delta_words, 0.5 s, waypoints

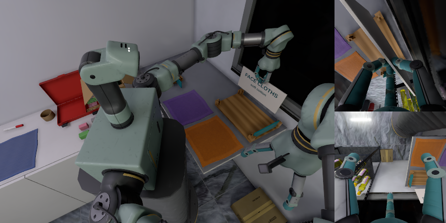R 233 455 155, 0 100 0, 10 0 100, 142, tips 0 -82 147, 71 41 147, -71 41 147. L 434 627 683, 1 100 0, 91 -1 42, 1, tips 0 12 146, 3 -5 145, -7 -5 144. Base. Camera 851, -9 77 63, 99 12 0

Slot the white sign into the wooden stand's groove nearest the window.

R left 1 away 1 tipaway 0 L right 23 down 14 near 20 tipaway 0 open 11t500480488i479515481m520512484 B500500500
